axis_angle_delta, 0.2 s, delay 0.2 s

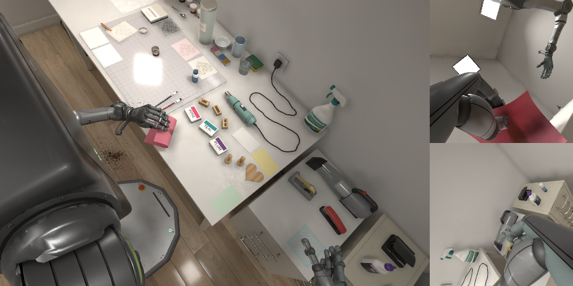R 493 -542 1059, 63 75 -20, 63 -65 -43, 114, tips 18 -13 147, 25 124 148, 5 125 149, -15 125 145, -33 123 122. L 391 152 832, 59 -76 -29, -3 34 -94, 0, tips 18 -49 146, 25 -65 148, 5 -64 148, -15 -61 145, -33 -64 130. Camera 172 -311 1752, 35 27 -90, 78 -61 12

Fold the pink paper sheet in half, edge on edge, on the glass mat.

right position: 0.0 0.0 0.0; rotation: -0.49 -0.87 -0.08 0.1
left position: -0.3 0.3 -0.1; rotation: -0.76 0.13 -0.64 0.8; thumb: 0.1 -0.3 -0.1; index: 0.0 0.2 0.0; middle: 0.0 0.0 0.0; ring: 0.0 0.0 0.0; little: 0.0 0.0 0.0
